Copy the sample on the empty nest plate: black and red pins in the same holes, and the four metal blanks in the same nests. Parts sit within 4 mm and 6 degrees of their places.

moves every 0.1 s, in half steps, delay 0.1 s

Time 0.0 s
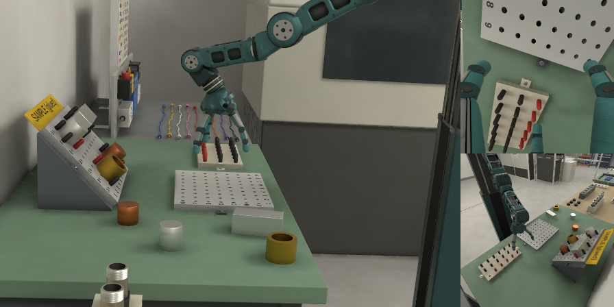C514 R497602691500600500401500513148t500416653i573542653m427542653e539520678

hold
R492498501499498504500t500506500i495497500m505497500
R478498501500494512500t500512500i490494500m510494500
R466496499501490520500t500511500i490494500m510494500
R456492498502486527500t500508500i491495500m509495500
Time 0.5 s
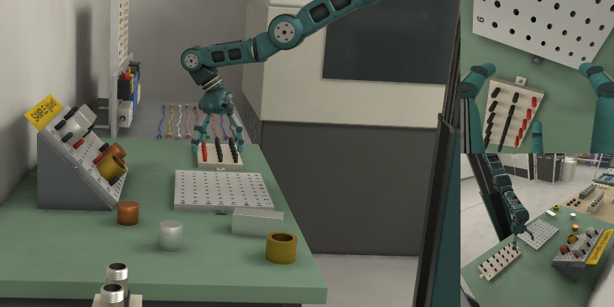C514 R493602691494600500401494510133t500425653i565537653m435537653e539521678

R456486496502482529500t500506500i491495500m509495500
R461484493502478531500t500505500i491495500m509495500
R467484491502474529500t500506500i491495500m509495500
R471482488502472527500t500507500i491495500m509495500
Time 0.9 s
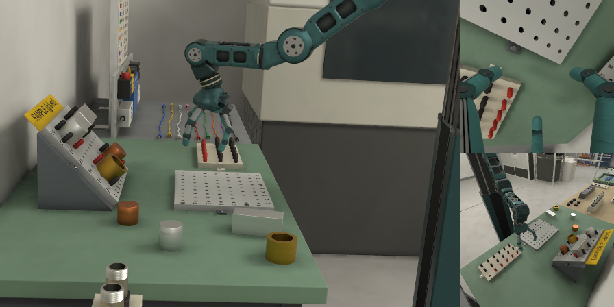C514 R484599690472596499404472495111t500433653i554531653m446531653e545529675

R478482483503472525500t500508500i490494500m510494500
R487484480503470521500t500508500i490494500m510494500
R493486479504468519500t500508500i490494500m510494500
R499488478504468517500t500508500i490494500m510494500
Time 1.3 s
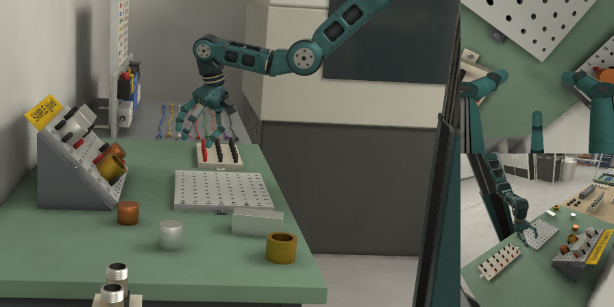C514 R479595686457590493414457474086t500443653i542524653m458524653e552536672

R503492478504466513500t500508500i489494500m511494500
R507494477505466511500t500510500i489494500m511494500
R511496475507466509500t500512500i489493500m511493500
R517498476507464507500t500512500i489493500m511493500
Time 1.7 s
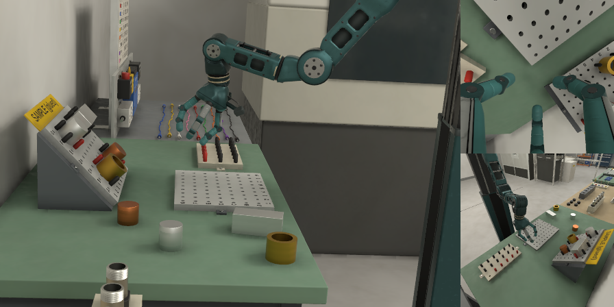C514 R480593681452586484428451451059t500455653i529517653m471517653e558542669

R519500478507464505500t500513499i490494499m510494499
R521500481507464505500t500513499i494497499m506497499
R521500481507466505500t500513500i497498500m503498500
R523500481510466503500t500501499i498499499m502499499
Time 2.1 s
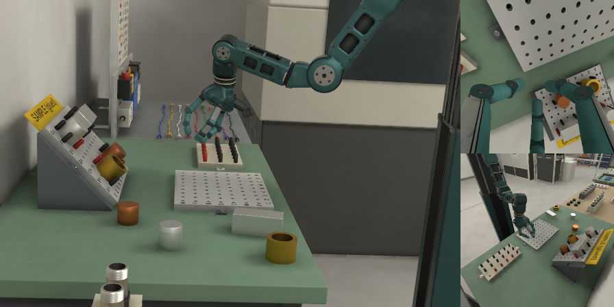C514 R484593676454585476447451431031t500472652i519511652m481511652e565546667

R526500483512464502500t500508497i486492494m514492494
R528500484512464502500t500503500i499500500m501500500
R530500486512466502500t500502501
R530500488512466502500t500501502
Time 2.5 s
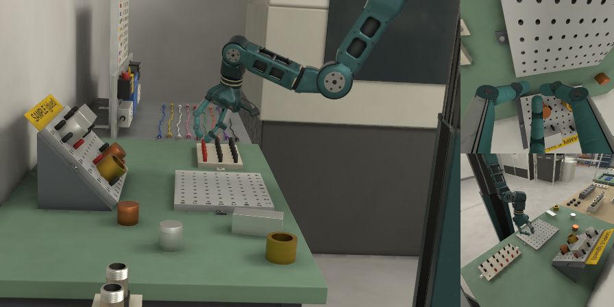C514 R490593672460587471468458415018t500478651i513508651m487508651e571549665

R532500490512466500500t500506497i492495496m508495496
R531500492514466500500t500502500i501501500m499501500
R533500494514466500500
R535500497514468498500
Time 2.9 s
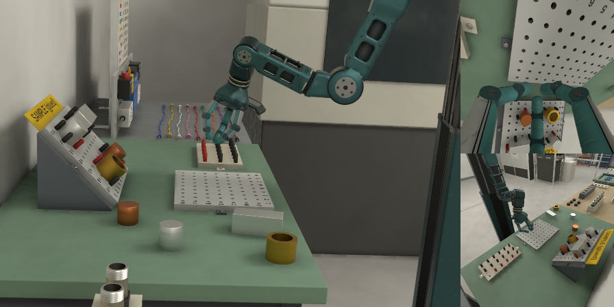C514 R498593670468590471493467406017t500481651i514508651m486508651e577552663

R534500499517468496500
R534500501517468496500
R534502503517468496500
R536504503517468494500
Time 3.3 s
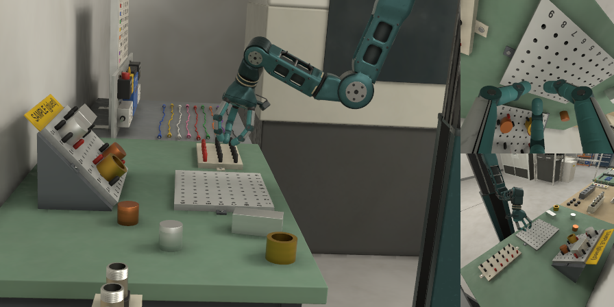C514 R506593670477594475516479404023t500480652i517510652m483510652e584554662

R535504507517468492500
R533504509517470490500
R533506511519470491500
R533506512519470491500
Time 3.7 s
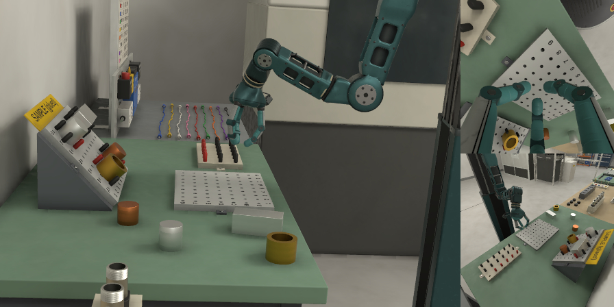C514 R514594672488598484538490408024t500480652i517510652m483510652e589556661

R531504512517472490500
R529504512517474490500
R523504511514480490500
R515502508509486493500
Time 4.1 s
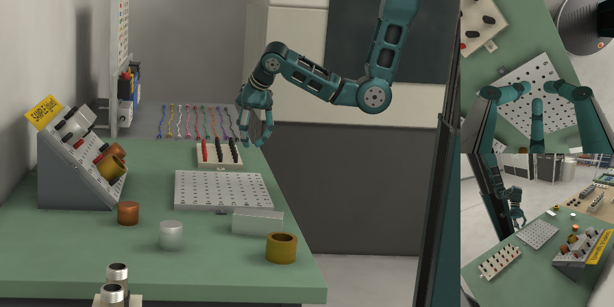C514 R521595675497600496556499417024t500480652i517510652m483510652e595557660

R509500505506492497500
hold
hold
hold
B503500494
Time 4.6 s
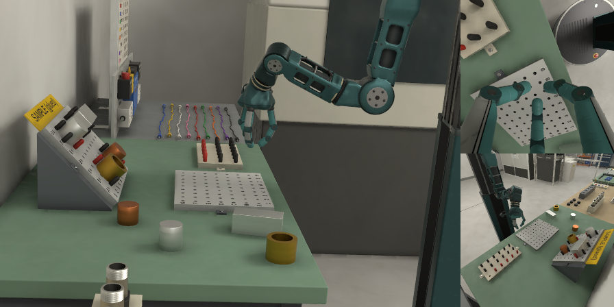C514 R522595676500600500560500420024t500480652i517510652m483510652e596557660

B511500480
R498502502 B520499462
B527499448
B531498442
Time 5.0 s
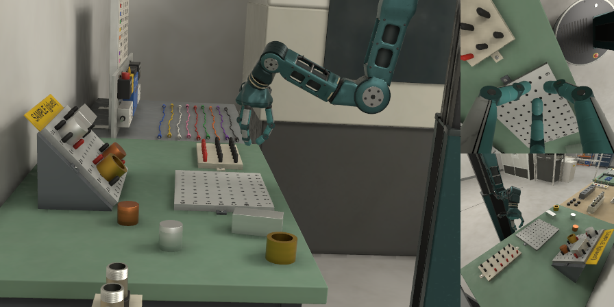C514 R520595683499600500555501416024t500480652i517510652m483510652e592557662

R496502504 B531498442
B527499450
B519499465
B510500481
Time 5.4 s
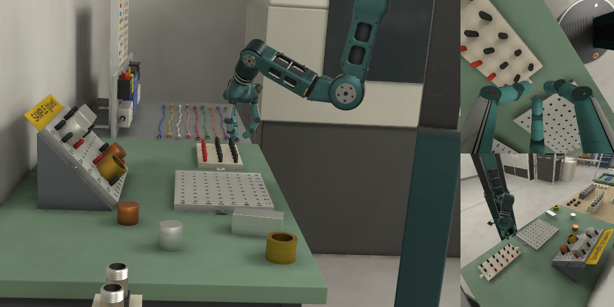C514 R512596704500600500540500408024t500480652i517510652m483510652e581557671

hold
R503498494
hold
hold
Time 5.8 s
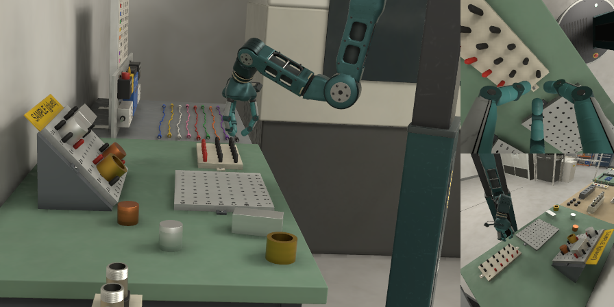C514 R512595708500600500537500407024t500480652i517510652m483510652e579557673

hold
hold
hold
hold
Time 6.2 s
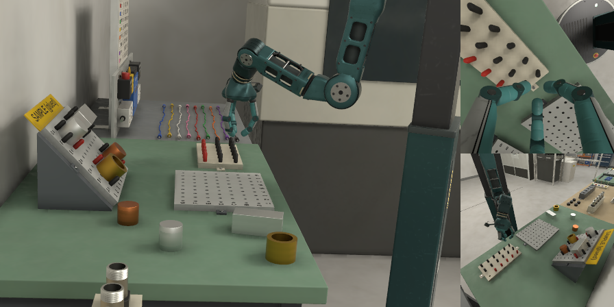C514 R511595708500600500537500407024t500480652i517510652m483510652e579557673

R502520498500494500500
R504546498500488500500
R504566499500482500500
R502572500500480500500
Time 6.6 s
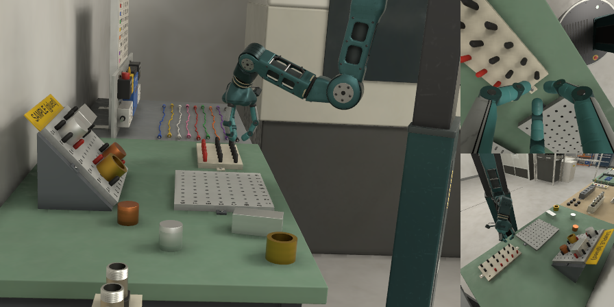C514 R512600707500600500541500409024t500480652i517510652m483510652e581557672

R502560500500484502500
R500542500500488502500
R500522498
R500506500
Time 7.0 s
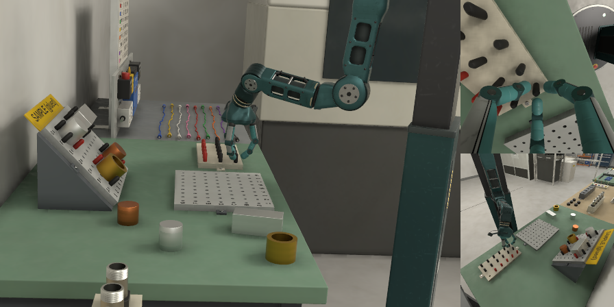C514 R512613707500600500552500415024t500480652i517510652m483510652e584557671

hold
hold
Rt500502500i499499500m501499500
Rt500505500i497498500m503498500
hold
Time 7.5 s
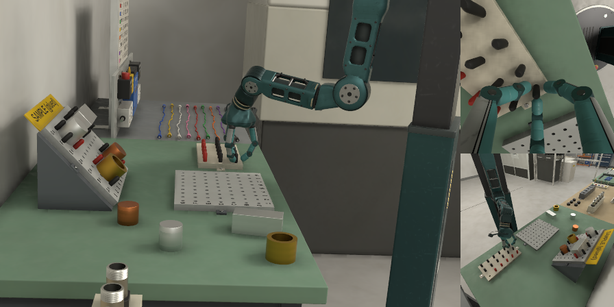C514 R512614707500600500553500415022t500481652i517510652m483510652e584557671

Rt500505500i497498500m503498500
Rt500505500i497498500m503498500
Rt500505500i497498500m503498500
Ri496498500m504498500
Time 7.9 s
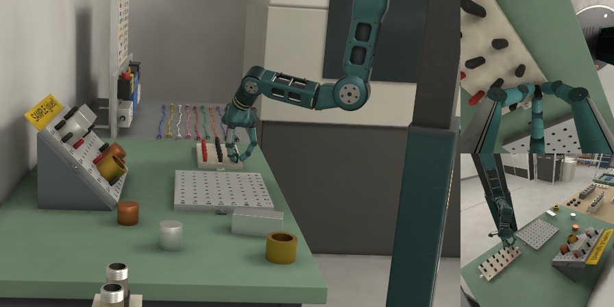C514 R512614707500600500553500415012t500487652i513508652m487508652e584557671

Rt500499500i496498500m504498500
Rt500506497i494497497m505497497
Rt500516492i483490489m516491489
Rt500522487i475486481m524486482
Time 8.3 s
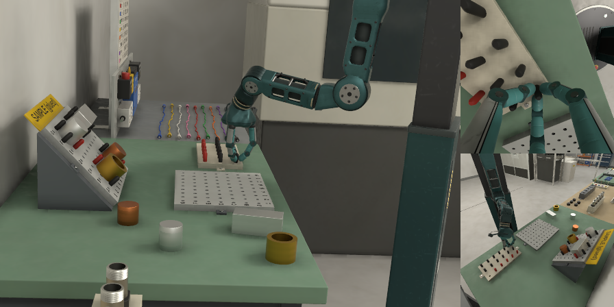C514 R512614707500600500553500415008t500489652i511507652m489506652e584557671

R500488500t500519488i478487483m521487484
R500474498t500513493i484491490m515491491
R499456496t500511494i486492491m513492492
R499442490500498500500t500512493m514492491
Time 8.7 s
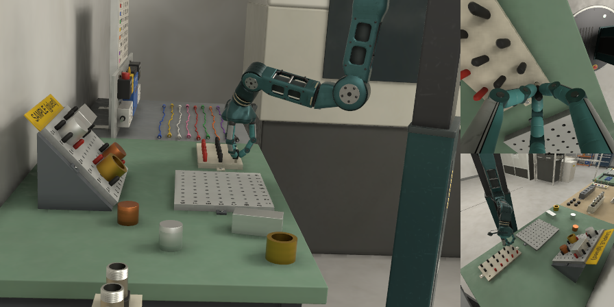C514 R512610707500600500553500415006t500490652i511506652m490506651e584557671

R489446461
R481462428t500514492i483490488m516490489
R476480408t500516491i480488486m519489487
R473494401500498498500t500519489i478487484m521487484
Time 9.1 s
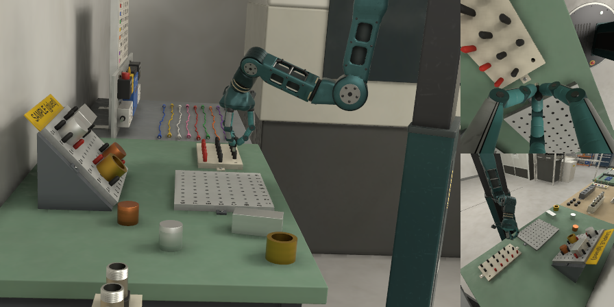C514 R509600696499600501553501415006t500490652i511506651m490506651e583557671

R473500399i477487484m522487484
R473500399498498500500
R473500401498498500500
R473500403
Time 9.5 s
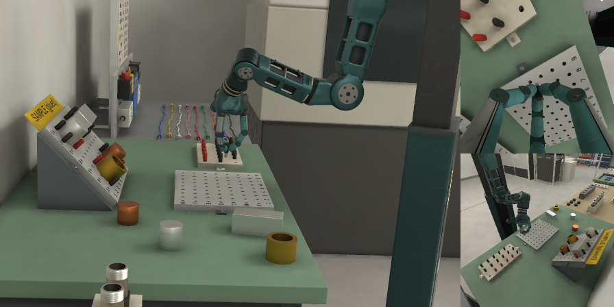C514 R503600674500600501555501416005t500490652i511506651m490506651e578557669

R473500401498498500500
R475500398
R475500400
R473500401498498500500
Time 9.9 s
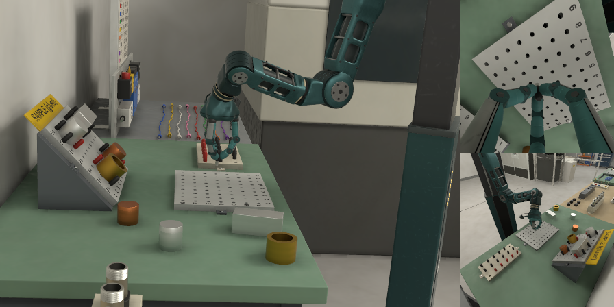C514 R498600652499600501555501417005t500490652i511506651m490506651e569555662

R473500401
R473498403500498498500
R473500403500498498500
R475504402498498500500t500518489i478487484m521488485
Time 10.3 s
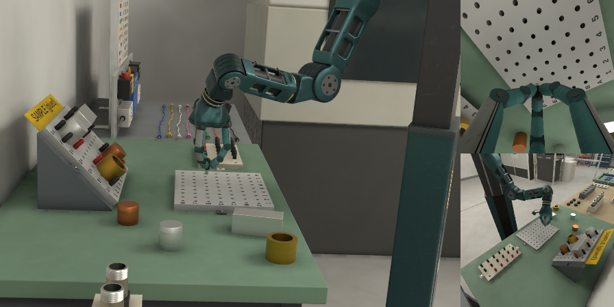C514 R492600630500600501557501418005t500490652i511506651m490506651e559550651

R479520418
R484536440498498500500
R492540467
R497534490i477486483m521487484
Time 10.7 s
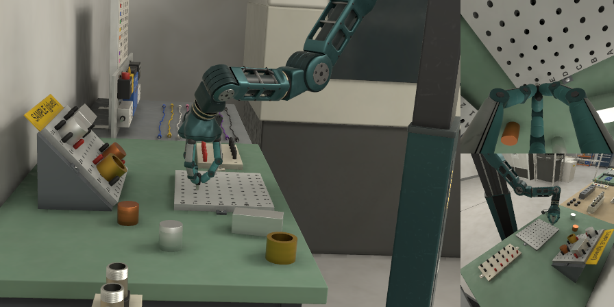C514 R488605613500600501558500418005t500490652i511506651m490506651e550542640

R500520500
Rt500516491i480488486m519489487
Rt500513493i484490490m514491491
hold
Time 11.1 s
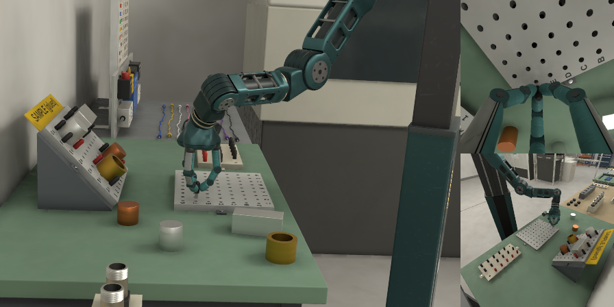C514 R487609613500600500558500418006t500490652i511506651m490506651e549541639

hold
R498504502i484490489
R498508502
R498510502
R498510502
